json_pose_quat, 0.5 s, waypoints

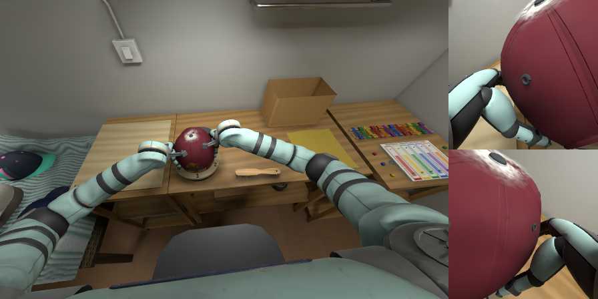R 499 -2 906, -3 20 -98, 99 15 0, 81, tips 12 -10 102, 17 90 104, 3 90 105. L 465 150 897, 5 -20 -98, -96 -26 0, 81, tips 13 11 101, 17 -82 106, 3 -89 106. Base. Head -6 51. Camera 100 -7 1429, 58 -7 -81, -11 -99 1
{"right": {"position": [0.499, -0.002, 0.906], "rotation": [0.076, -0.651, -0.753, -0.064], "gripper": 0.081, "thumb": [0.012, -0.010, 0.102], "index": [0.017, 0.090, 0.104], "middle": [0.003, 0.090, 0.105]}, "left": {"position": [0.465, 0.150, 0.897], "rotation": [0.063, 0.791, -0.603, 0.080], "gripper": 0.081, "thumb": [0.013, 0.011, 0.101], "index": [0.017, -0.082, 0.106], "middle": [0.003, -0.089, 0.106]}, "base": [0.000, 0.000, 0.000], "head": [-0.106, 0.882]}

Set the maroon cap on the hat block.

{"right": {"position": [0.500, -0.004, 0.905], "rotation": [0.076, -0.651, -0.752, -0.065], "gripper": 0.073, "thumb": [0.017, -0.007, 0.102], "index": [0.018, 0.082, 0.106], "middle": [0.004, 0.090, 0.105]}, "left": {"position": [0.464, 0.151, 0.897], "rotation": [0.063, 0.791, -0.603, 0.079], "gripper": 0.069, "thumb": [0.017, 0.006, 0.103], "index": [0.018, -0.075, 0.107], "middle": [0.003, -0.090, 0.106]}}
